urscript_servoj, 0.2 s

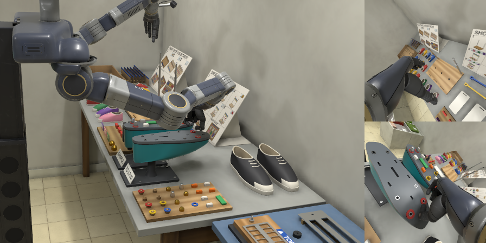R joints 7 74 -65 42 99 -90 -84, 547 10 169, -2 3 -100, -44 90 3, 18, tips 17 24 106, 17 70 107, 6 43 74, -10 41 65, -22 39 59. L joints 56 100 -57 54 43 -104 53, 540 560 428, -1 0 -100, -34 -94 1, 96, tips 15 12 123, 21 -106 124, 4 -106 125, -13 -107 122, -28 -104 102. Torso joints 644. Base. Camera -42 -1451 753, 33 88 -33, 94 -33 6
servoj([0.1177, 1.2932, -1.1270, 0.7398, 1.7338, -1.5748, -1.4595]) # right
rq_move(207) # right
set_thumb([0.017, 0.024, 0.106]) # right
set_index([0.017, 0.070, 0.107]) # right
set_middle([0.006, 0.043, 0.074]) # right
set_ring([-0.010, 0.041, 0.065]) # right
set_little([-0.022, 0.039, 0.059]) # right
servoj([0.9789, 1.7440, -0.9878, 0.9492, 0.7515, -1.8149, 0.9274]) # left
rq_move(0) # left
set_thumb([0.015, 0.012, 0.123]) # left
set_index([0.021, -0.106, 0.124]) # left
set_middle([0.004, -0.106, 0.125]) # left
set_ring([-0.013, -0.107, 0.122]) # left
set_little([-0.028, -0.104, 0.102]) # left
set_torso([0.644])
set_base([0.000, 0.000, 0.0000])

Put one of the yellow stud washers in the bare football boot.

servoj([0.2584, 1.2511, -1.1389, 0.9332, 1.7322, -1.6232, -1.4269]) # right
rq_move(209) # right
set_ring([-0.010, 0.040, 0.066]) # right
servoj([0.9792, 1.7437, -0.9878, 0.9521, 0.7514, -1.8163, 0.9291]) # left
set_base([0.000, 0.000, -0.0001])
